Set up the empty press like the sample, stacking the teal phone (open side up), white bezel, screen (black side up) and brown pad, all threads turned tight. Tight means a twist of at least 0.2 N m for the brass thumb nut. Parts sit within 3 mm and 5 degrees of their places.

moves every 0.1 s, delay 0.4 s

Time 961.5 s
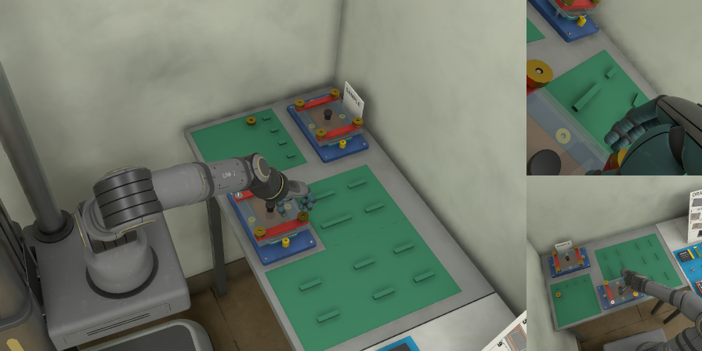C548 R517761460500600500591499541032t515519605i517561605m505565606e451674396

R524500518i499493500m499498500
R506500526i500498500m500501501e516499515
R492499528e508494516
R488499529i500501500e506494516
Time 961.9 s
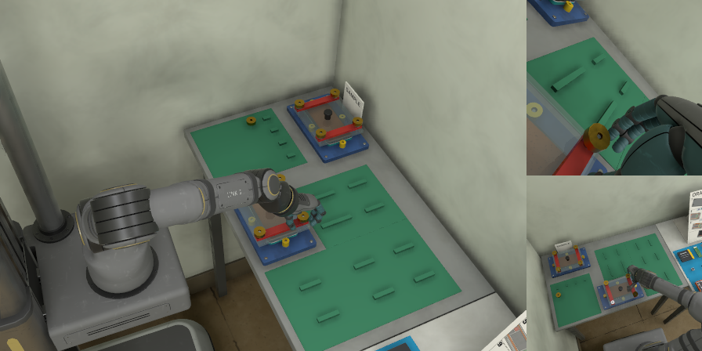C548 R523762452500600500591500541032t513518605i518564605m504561605e449677391

R485499517t513503501
R482499502t519505502
R487499492t525508502
R498500485t512506500
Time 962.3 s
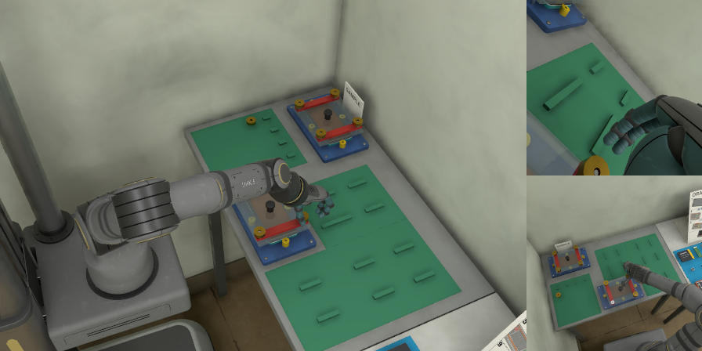C548 R526762459500600499591500541033t498515603i518560605m504561606e457678395

R503500489t502501500
Rt497499501
Rt496499500
hold
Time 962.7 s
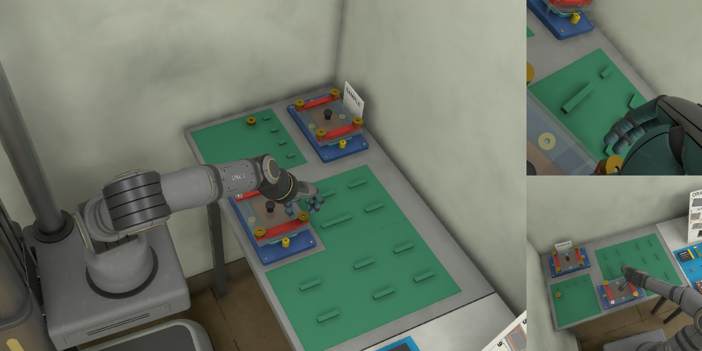C548 R522762460500600500591500541030t514518604i517561605m504561606e454676396

hold
R497500508
R493500514
R485499512
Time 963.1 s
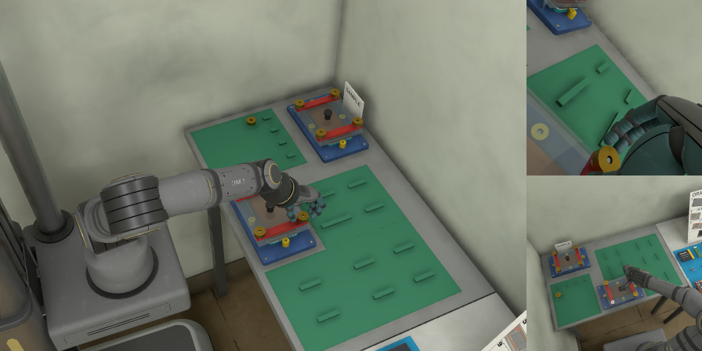C548 R522762457500600500591500541030t513518605i517561605m504561606e453676395

R481499503
R490500489
R503501479
R511501471m499497499
R515501467m498494498
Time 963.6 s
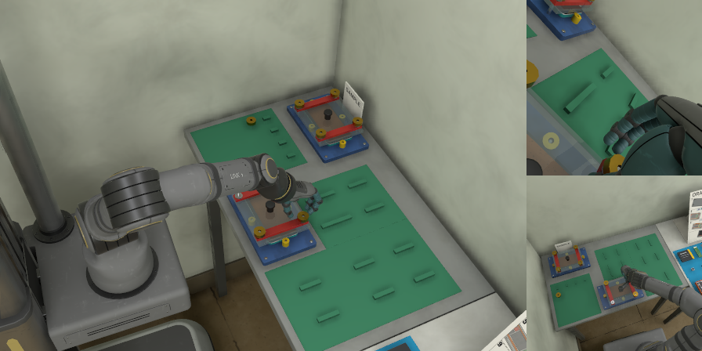C548 R520762461500600500591500541030t513518604i517561605m504561606e453674397

R525501480m497489497e512513487
R536501495i497494499m498488497e527514498
R525500516i498493499m499497500
R505500526i499498500m500501501
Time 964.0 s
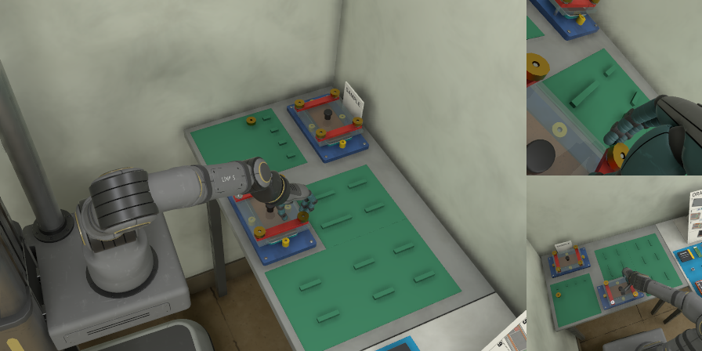C548 R518761457500600501591499542035t513518604i518561606m506570607e449674394

R491499528
R488499529i500501500
R486499517t513503501m500501500
R484499501t518507502
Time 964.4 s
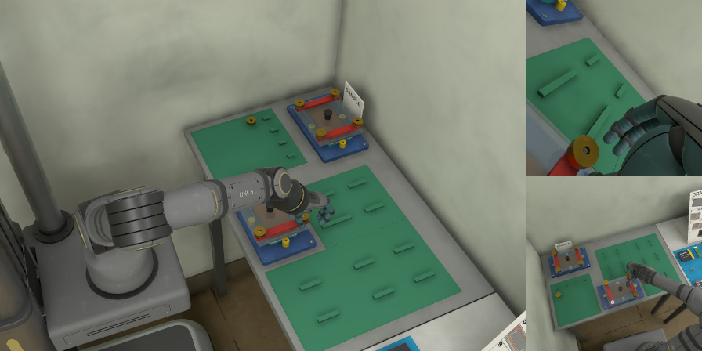C548 R528762454499600500591500541029t513518604i518561605m503558604e455679392

R490499488t521512501
R498500483t506505500
R503500489t499500500
hold
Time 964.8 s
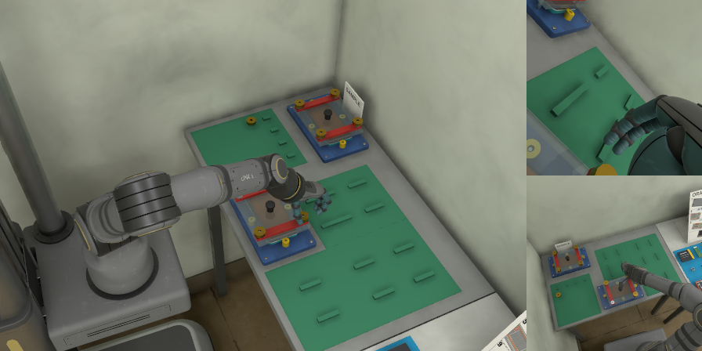C548 R524762461500600500591500541039t499509603i517561605m503560605e457676397

R501500499
hold
hold
hold
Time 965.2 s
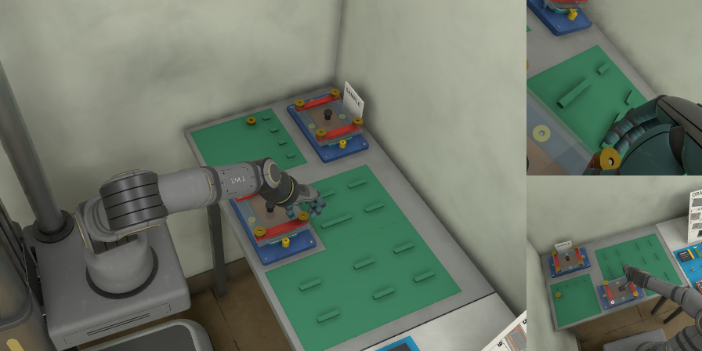C548 R522762458500600500591500541029t516519604i518561605m503561605e453675396

R500490500t499497500i500503500m500503500e497502494
R499480504t499495500i500504500m500505500
R495474517500499500500
R489477533500496500500t500497500i500502500
R484487549500489500500
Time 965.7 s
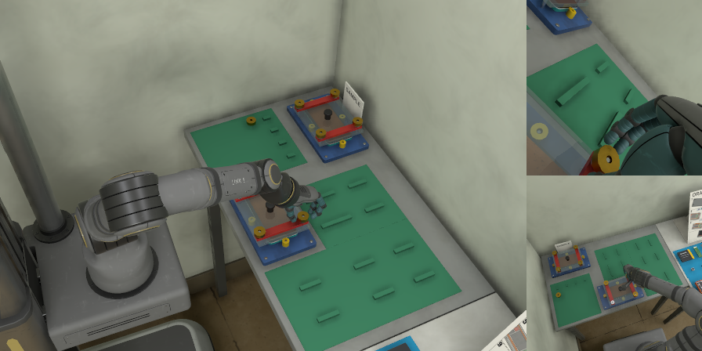C548 R522762457500600500591500541031t513518604i518561605m503561605e453675395

R481497556500482500500
R480504559500476500500e531510514
R480506559500472500500
R480507560500469500500
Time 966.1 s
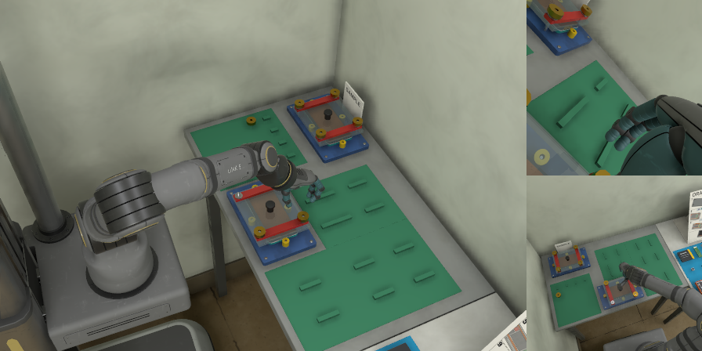C548 R520753465500600500590500543039t513513604i518565605m503566605e451675395

R480507560501467500500
R480507560501466500500
R481506559501465500500e545540523
R481506559500465500500e544544529
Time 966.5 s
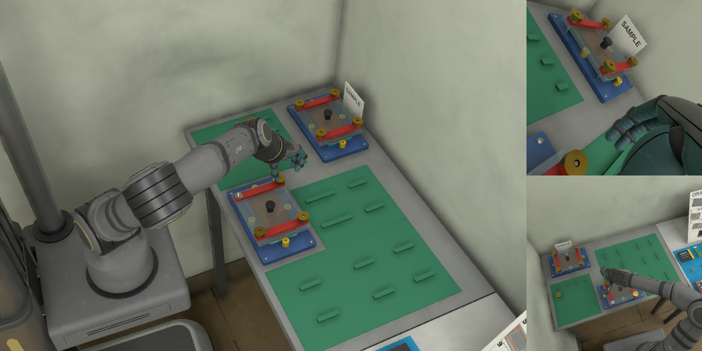C548 R512755486500600499573500568040t513513604i518565605m503566605e461677401

R480506559500465500500e540547538
R480506560500465500500
R480507559501466500500
R481506557501468500500
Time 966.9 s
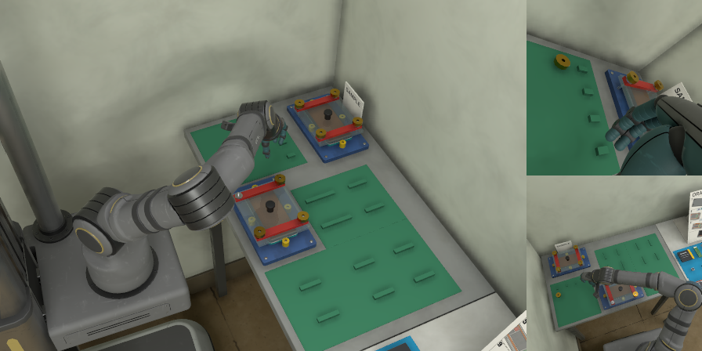C548 R505757508500600500538500592040t513513604i518565605m503566605e476687408

R481506553501470500500
R484504544500473500500
R489503532501477500500
R494501517501485500500
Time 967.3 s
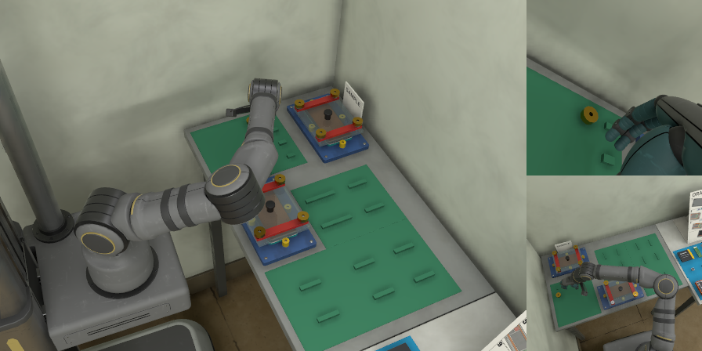C548 R498759529500600499496501600040t513513604i518565605m503566605e488703424

hold
hold
hold
hold
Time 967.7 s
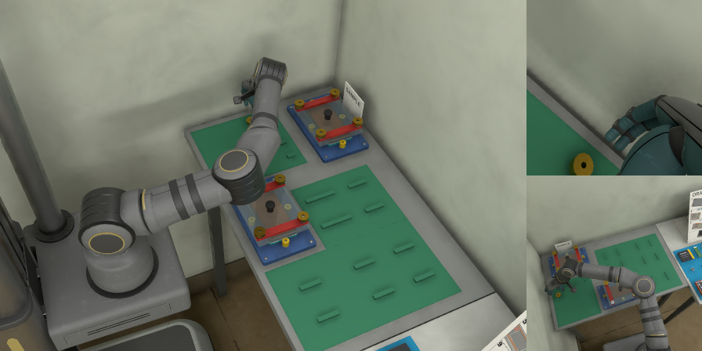C548 R492761544500600499464500593040t513513604i518565605m503566605e490714443

hold
R501499499
R501499498
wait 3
R500506499
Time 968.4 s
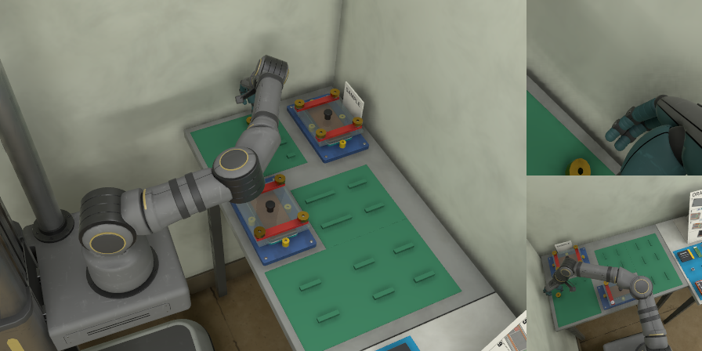C548 R492761545500600500461500592040t513513604i518565605m503566605e489715445

R500513499e502510500
R500522499
R500526500
R501523500
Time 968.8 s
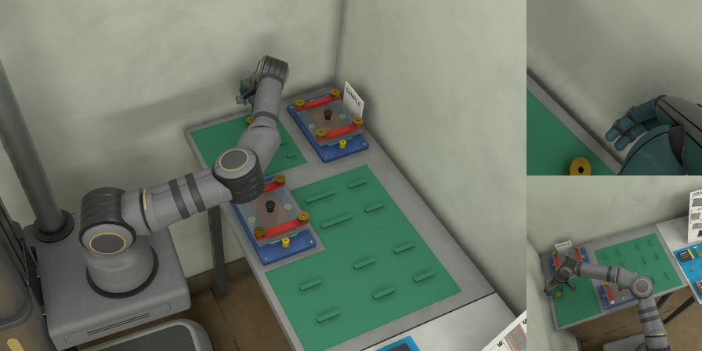C548 R492761545500600500461500592040t513513604i518565605m503566605e489715445

R500517499
R501509499
R500504499
hold
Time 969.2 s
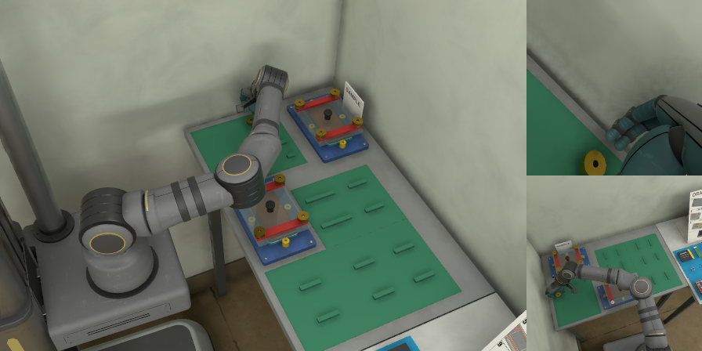C548 R492769545500600500461500592040t513513604i518565605m503566605e490719445

hold
hold
Rt500504500i500497500m500497500
Rt500506500i500495500m500495500
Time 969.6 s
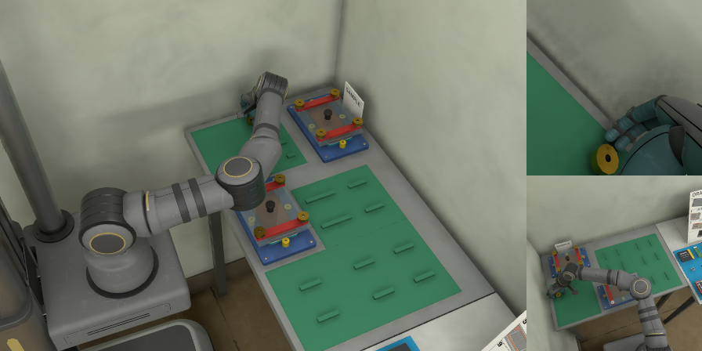C548 R492773545500600500462500592040t513513604i518565605m503566605e490721445

hold
Rt500505500i500495500m500495500
Rt500504500i500495500m500495500
Rt500504500i500495500m500495500
Rt500504500i500495500m500495500
Rt500504500i500495500m500495500
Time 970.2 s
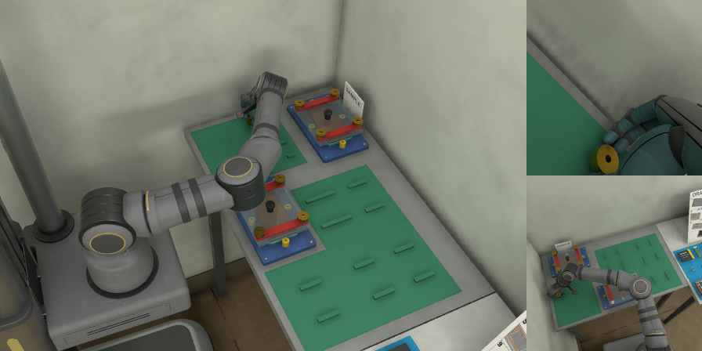C548 R492773545500600500461500592030t513518604i518561605m503561605e490721445

Rt500499500i500499500m500495500
Rt500503499i500498499m500500499
Rt500508498i500496499m500500499
Rt501512497i500494498m500499499
